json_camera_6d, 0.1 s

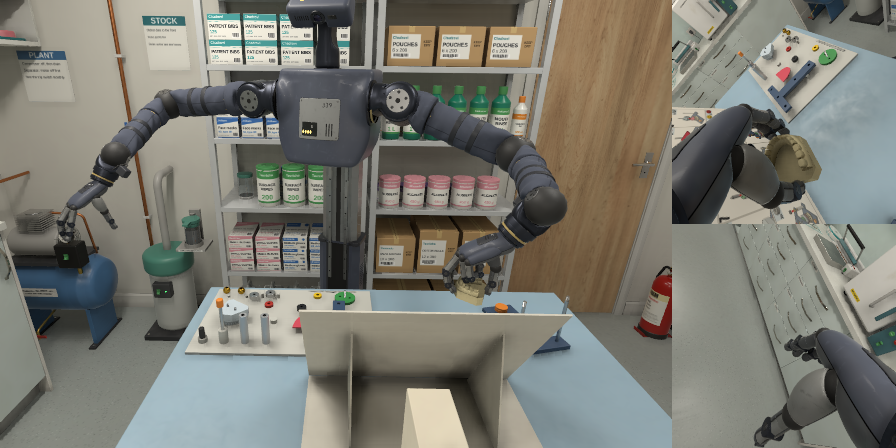R -680 19 1108, -1 93 37, -70 25 -67, 96, tips 15 -12 123, 21 106 124, 4 106 125, -13 107 122, -28 104 102. L 286 133 846, -2 93 36, 98 10 -20, 56, tips 15 -13 124, 24 -86 125, 6 -82 125, -10 -42 56, -22 -41 51. Base. Camera 615, 1 -93 -37
{"right": {"position": [-0.680, 0.019, 1.108], "rotation": [0.714, 0.263, -0.648, -0.700, 0.253, -0.668], "gripper": 0.096, "thumb": [0.015, -0.012, 0.123], "index": [0.021, 0.106, 0.124], "middle": [0.004, 0.106, 0.125], "ring": [-0.013, 0.107, 0.122], "little": [-0.028, 0.104, 0.102]}, "left": {"position": [0.286, 0.133, 0.846], "rotation": [0.221, -0.349, 0.911, 0.975, 0.096, -0.199], "gripper": 0.056, "thumb": [0.015, -0.013, 0.124], "index": [0.024, -0.086, 0.125], "middle": [0.006, -0.082, 0.125], "ring": [-0.010, -0.042, 0.056], "little": [-0.022, -0.041, 0.051]}, "base": [0.000, 0.000, 0.000]}

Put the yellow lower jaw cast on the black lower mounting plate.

{"right": {"position": [-0.680, 0.019, 1.108], "rotation": [0.714, 0.263, -0.648, -0.700, 0.253, -0.668], "gripper": 0.096, "thumb": [0.015, -0.012, 0.123], "index": [0.021, 0.106, 0.124], "middle": [0.004, 0.106, 0.125], "ring": [-0.013, 0.107, 0.122], "little": [-0.028, 0.104, 0.102]}, "left": {"position": [0.318, 0.130, 0.860], "rotation": [0.379, -0.330, 0.864, 0.925, 0.145, -0.350], "gripper": 0.042, "thumb": [0.017, -0.042, 0.118], "index": [0.023, -0.071, 0.125], "middle": [0.006, -0.066, 0.121], "ring": [-0.010, -0.042, 0.056], "little": [-0.021, -0.041, 0.051]}, "base": [0.000, 0.000, 0.000]}
